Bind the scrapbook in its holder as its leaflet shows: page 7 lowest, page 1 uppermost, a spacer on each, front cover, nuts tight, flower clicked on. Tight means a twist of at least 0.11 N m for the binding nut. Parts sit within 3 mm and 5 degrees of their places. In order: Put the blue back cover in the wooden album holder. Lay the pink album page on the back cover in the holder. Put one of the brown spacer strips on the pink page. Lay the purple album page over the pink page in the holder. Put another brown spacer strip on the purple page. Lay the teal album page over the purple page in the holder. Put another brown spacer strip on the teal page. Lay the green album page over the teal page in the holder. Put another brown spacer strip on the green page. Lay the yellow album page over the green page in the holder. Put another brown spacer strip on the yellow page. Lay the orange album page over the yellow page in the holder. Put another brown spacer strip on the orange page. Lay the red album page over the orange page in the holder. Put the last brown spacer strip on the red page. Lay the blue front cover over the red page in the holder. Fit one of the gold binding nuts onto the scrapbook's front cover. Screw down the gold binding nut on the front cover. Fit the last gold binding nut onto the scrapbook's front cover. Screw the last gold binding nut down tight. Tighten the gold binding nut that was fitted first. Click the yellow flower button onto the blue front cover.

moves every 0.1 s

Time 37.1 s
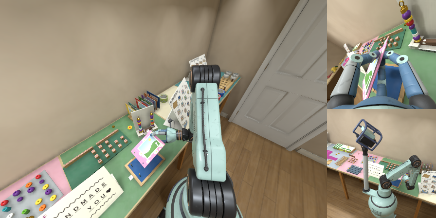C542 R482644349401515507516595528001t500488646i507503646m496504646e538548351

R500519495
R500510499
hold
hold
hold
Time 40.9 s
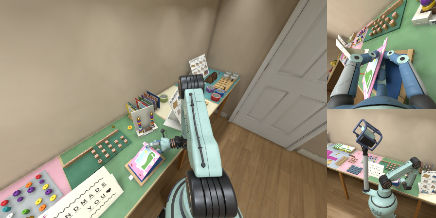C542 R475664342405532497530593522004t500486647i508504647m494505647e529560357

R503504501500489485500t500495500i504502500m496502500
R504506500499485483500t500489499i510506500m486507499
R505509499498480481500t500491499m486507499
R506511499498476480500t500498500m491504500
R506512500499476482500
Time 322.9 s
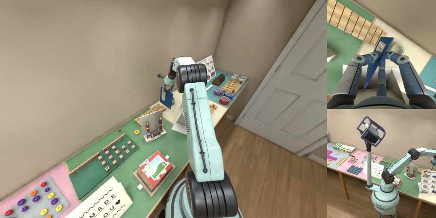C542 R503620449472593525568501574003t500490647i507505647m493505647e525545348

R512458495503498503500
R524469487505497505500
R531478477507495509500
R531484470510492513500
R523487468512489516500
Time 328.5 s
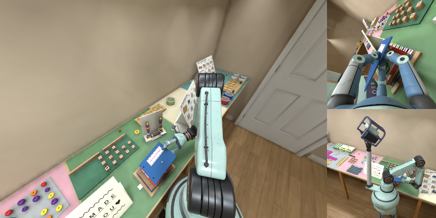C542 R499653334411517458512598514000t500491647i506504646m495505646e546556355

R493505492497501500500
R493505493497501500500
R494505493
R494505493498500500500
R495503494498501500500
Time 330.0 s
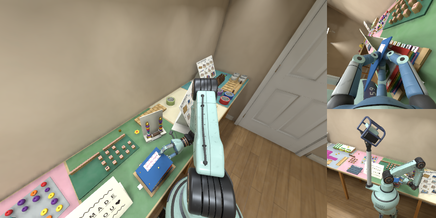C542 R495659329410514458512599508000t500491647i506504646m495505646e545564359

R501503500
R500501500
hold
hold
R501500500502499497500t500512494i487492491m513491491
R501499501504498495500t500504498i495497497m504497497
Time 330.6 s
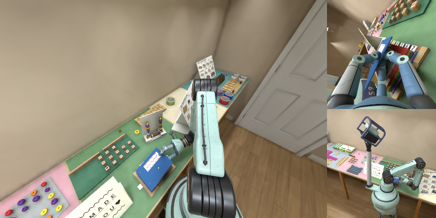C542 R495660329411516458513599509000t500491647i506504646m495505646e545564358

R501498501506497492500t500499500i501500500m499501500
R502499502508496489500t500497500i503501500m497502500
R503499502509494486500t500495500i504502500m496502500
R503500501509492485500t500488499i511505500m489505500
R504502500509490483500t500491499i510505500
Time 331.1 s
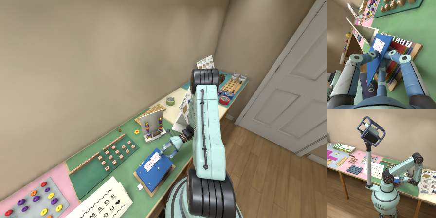C542 R497661329419537455530593523009t500486647i510507646m491507646e539549351

R504503500509489482500m492503501
R504503499508489484500t500499500
R503504499507490487500
R503505500506491490500
R503505500505492493500
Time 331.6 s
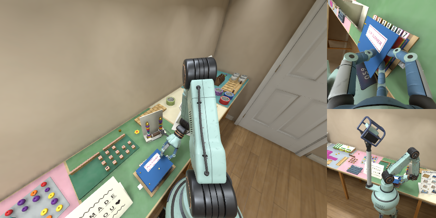C542 R499663329442564449547577543027t500478646i519511646m482511647e528538343

R504504501503494495500
R505502503502496497500
R506497505
R506492506
R505483505
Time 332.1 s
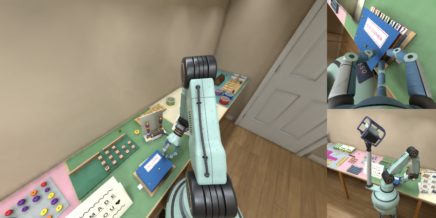C542 R503663330451570448548572551028t500478646i519511646m482511647e528536341

R503476503
R501477501
R501483501
R500491501
hold
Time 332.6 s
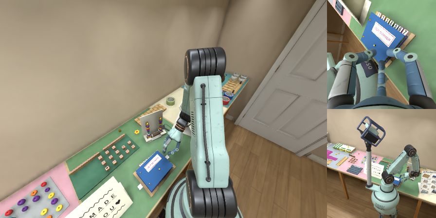C542 R504654332451570448548572551027t500478646i519511646m482511647e528529334

hold
hold
Rt500497502i502501502m497501501
Rt500483505i515508505m484508504
Rt500463505i533519505m466519505
Rt500452500i544525500m456526500
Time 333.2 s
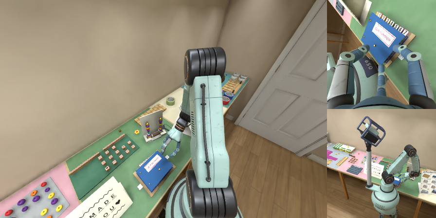C542 R503654331451569448548572550080t500451652i541524652m459524652e528529334

Rt500458495i537521495m463522495
hold
hold
hold
hold
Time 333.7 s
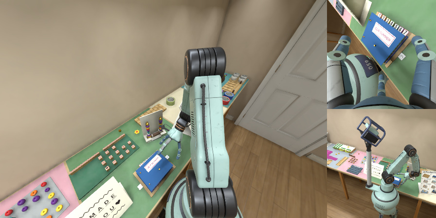C542 R503654331451569448548572550142t500418647i570540647m430541647e528529334

Ri501501500
R497496501501498500500t500513500i490494500m510494500
R491489504504495501500t500513500
R481479507508489504500t500510499i491495499m510494499
R469466509511483506500t500506499i491495499m509494499
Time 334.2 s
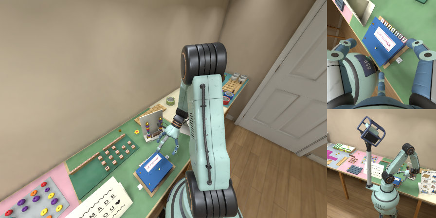C542 R498647334454572448538569562121t500431647i559534647m441534646e525525329

R461457507514479508500t500505500i490495500m510494500
R457454504515477509500t500506500i490494500m511494500
R456454500515475509500t500506500i489494500m511494500
R456455498515473509500t500508500i490494500m511494500
R455459499515473508500t500508500i490494499m511494498
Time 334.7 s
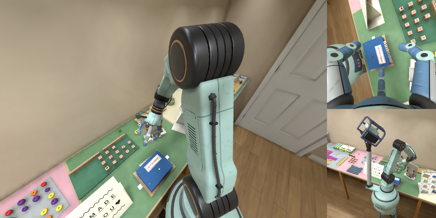C542 R475623335467581451493549587089t500442647i543525647m458525646e517514307

R455466501515473506500t500509500i490494495m511494494
R455478508515473505500t500509500i490494491m510494490
R454492518515474503500t500509500i488493488m511493489
R455508527514478500500t500511495i490494491m510494492
R457521534513482499500t500512491i490494495m509495496
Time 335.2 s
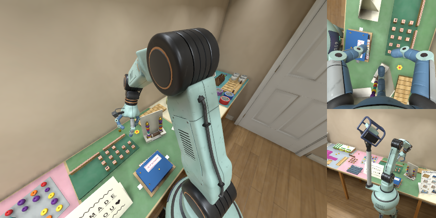C542 R451618344484592463450525583052t500458644i526515634m475514633e508516305

R462531537512485498500t500512488i492495498m507496498
R466538538511487498500t500512491
R468542537510489498500t500509495
R470544537510491498500t500507498m501499500
R471545537511491499500t500505499
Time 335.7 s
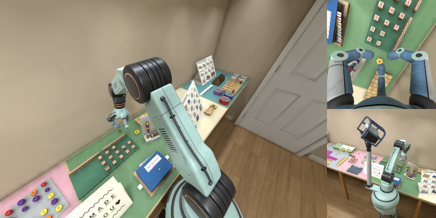C542 R433639364495598479433513573032t500474633i519511632m480511632e489533321

R472546536511490499500t500505499
R471546534511489500500t500503500
R470545533512489500500
R471540530512490501500
R474534525510491501500
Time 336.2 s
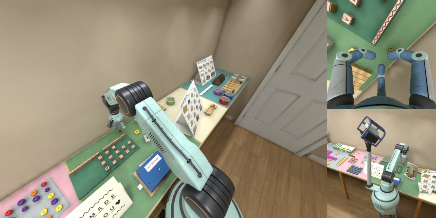C542 R417662381498600497419501559029t500477632i519511632m480511632e474555330

R482526518507493501500
R491518510504497501500
R497511505502499501500
R499509502
R500508501
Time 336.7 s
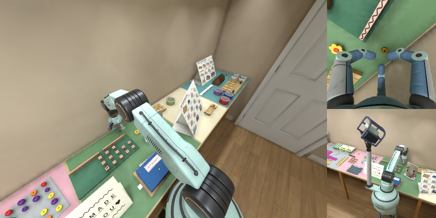C542 R413669386498600502416497555029t500477633i519511632m480511632e470565332

R499508501
R499508502
R499508502
R499508501
R499507501
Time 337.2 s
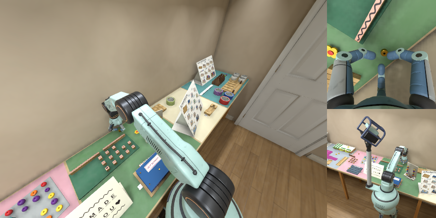C542 R412674386498600502416497555029t500477633i519511632m480511632e469568333

R499506501
R499505501
hold
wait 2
R500501500
R499503501
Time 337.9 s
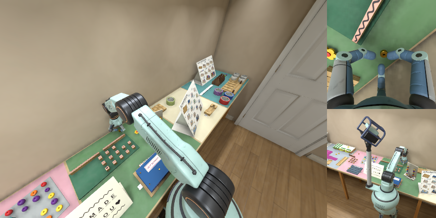C542 R412676387498600502416497555029t500477633i519511632m480511632e469570334

R498504501
R497505501
R497505500
R498505500
R498505501
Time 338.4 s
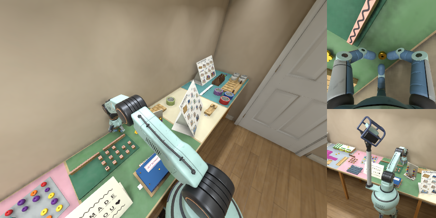C542 R411678387498600502416497555029t500477633i519511632m480511632e468573334

R498506501
R499506500
R500506500
R500505500
R500505500
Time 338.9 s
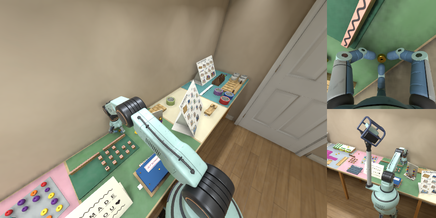C542 R410681387498600502416497555029t500477633i519511632m480511632e467576335

R500505500
R500506500
R500506500
R500506500
R500500500
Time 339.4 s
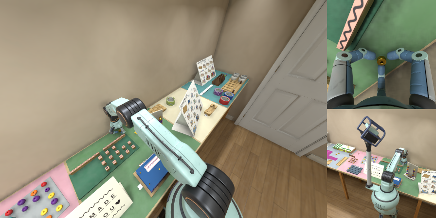C542 R410683387498600502416497555029t500478632i519511632m480511632e466577335

hold
Rt500500501
hold
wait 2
Rt500505500i496498500m504498500
hold
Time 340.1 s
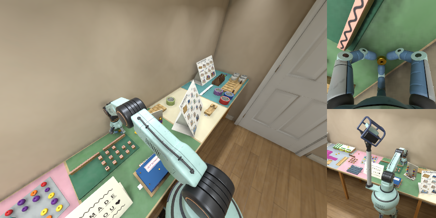C542 R410683387498600502416497555024t500481632i518510632m482510632e467577335

Ri496498500m504498500
Rt500503500i496498500m504498500
Rt500503500i496498500m504498500
Rt500499500i499500500m501500500
Rt500500499i497498498m503498498
Rt500502498i495497496m506497496
Rt500503498
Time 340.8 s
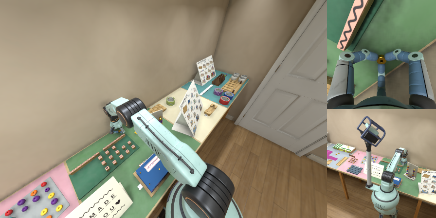C542 R410683387498600502416497555018t500483632i514508632m485508633e467577335

Rm505498497
hold
hold
R500499500
R500497500
R500494500
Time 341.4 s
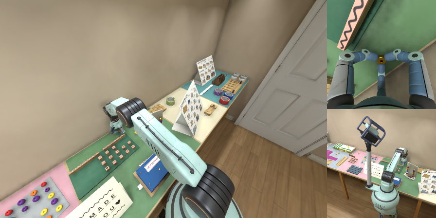C542 R410683387498600502416497555017t500483632i514508632m486508632e467577335

R501487499500499500500
R502480495500497499500
R503475486499490498500
R506474476498482497500
R509474468498475496500
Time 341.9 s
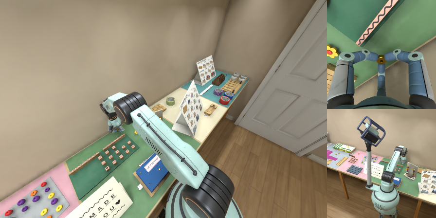C542 R412672381500600500409500542017t500483632i514508632m486508632e468566331

R510475463497471495500m504497497
R511475461497469496500
R512476462497468497500
R512476463497468497500
R511476464497468497500
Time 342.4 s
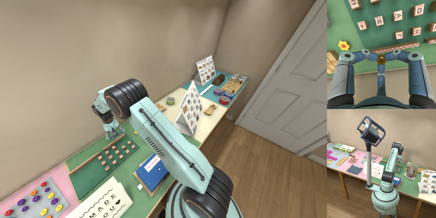C542 R418660363506600498401505492017t500483632i514507632m486508632e472547320

R510477466497468498500
R510478467497468499500
R510479468497468499500
R510479468497468500500
R509480469498468501500
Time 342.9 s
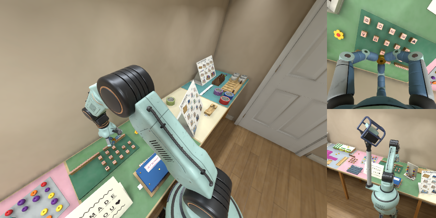C542 R424647343508600498427505432017t500483632i514507632m486508632e479533308

R509481470498468501500
R508482471498467501500
R508483471498467501500
R509484471498468501500
R510485471499468501500
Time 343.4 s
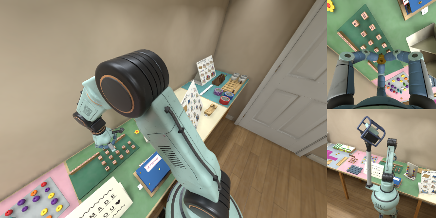C542 R429638327506600499480501402017t500483632i514507632m486508632e488522298

R510487472499468501500
R510488471499468502500
R512489471498468502500
R513490471498468501500
R515492470499467501500
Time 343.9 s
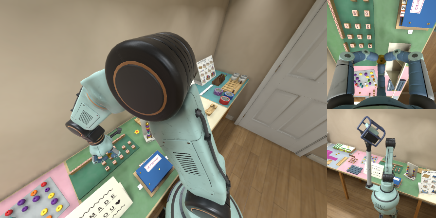C542 R434632313503600500533499406017t500483632i514507632m486508632e498515290

R517494471499468501500
R519496471499468500500
R521497470499468500500
R523498471499469500500
R523499475498471499500
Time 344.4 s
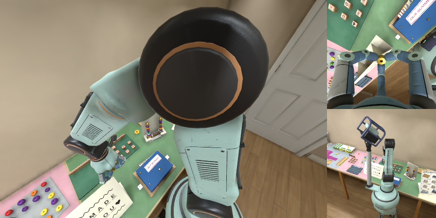C542 R446629296501600500585499447017t500483632i514507632m486508632e510510283

R518500482498479499500
R512501489499487499500
R506501495
hold
R500500500499500500500
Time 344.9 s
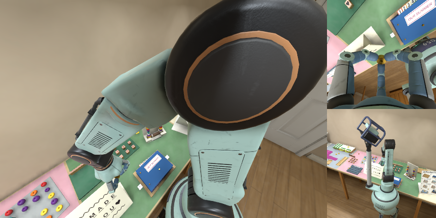C542 R452629290503600499594497467017t500483632i514507632m486508632e514509281

hold
hold
hold
B500495500
B500487500
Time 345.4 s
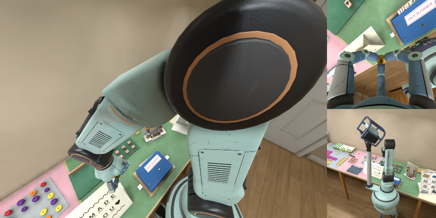C542 R452629290503600499594497467017t500483632i514507632m486508632e514509282

B500479500
B501473499
B501470499
B500470500
B500473500
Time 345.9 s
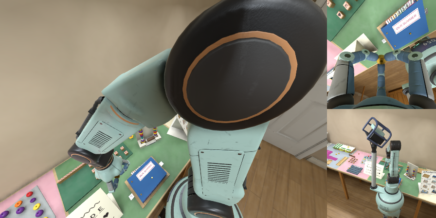C542 R452629290502600498594497467017t500483632i514507632m486508632e513509280

B500479500
R499500499 B500487499
hold
hold
hold
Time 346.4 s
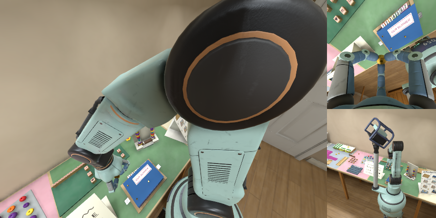C542 R452629290502600498594497467017t500483632i514507632m486508632e514509282

Ri497498498m504497497
hold
hold
hold
R500501500
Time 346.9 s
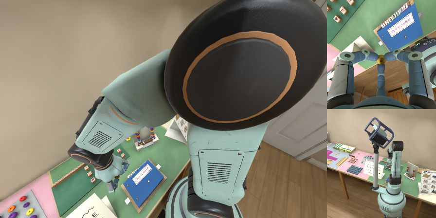C542 R452629290502600499594497467017t500483632i515507632m486507632e514509282

R499507501
R498516501
R498530501
R498541501
R500547501
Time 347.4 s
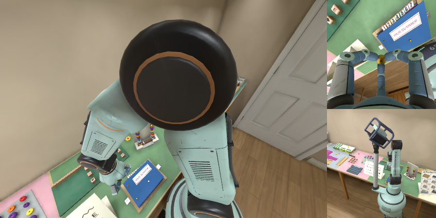C542 R451641291503600498594497467017t500483632i515507632m486507632e504512284

R502547500
R503539500
R502531500
R501521499
R501512499
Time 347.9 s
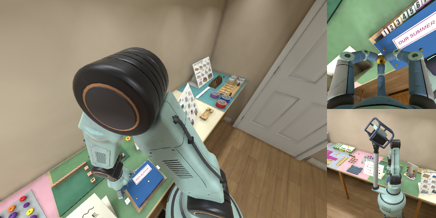C542 R452661290503600498594497467017t500483632i515507632m486507632e487520287

R501505500
hold
hold
hold
R500501500
R500503500
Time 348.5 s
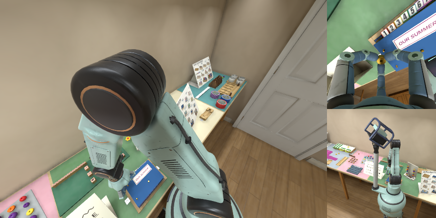C542 R452662291502600499594497467017t500483632i515507632m486507632e486520288

R501504500
R502504500
R502505500
R502506500
R502505500
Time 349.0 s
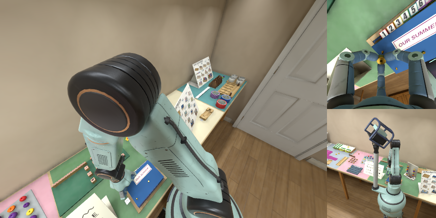C542 R453665291503600498594497467017t500483632i515507632m486507632e484522288

R502505500
R501505500
R501506500
R501506500
R501505500
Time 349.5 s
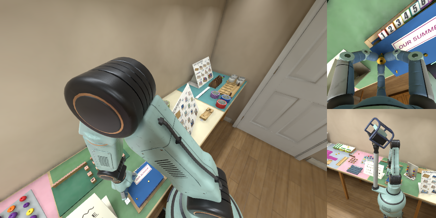C542 R454668291503600499594497467017t500483632i515507632m486507632e482524289

R501505500
R501505500
R500506500
R500499500
hold
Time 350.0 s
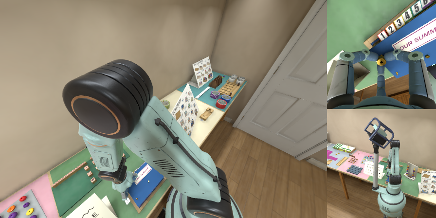C542 R454669291502600499594497467017t500483632i515507632m485507631e480525289

hold
hold
Rt500503498m504499499
hold
R500499500
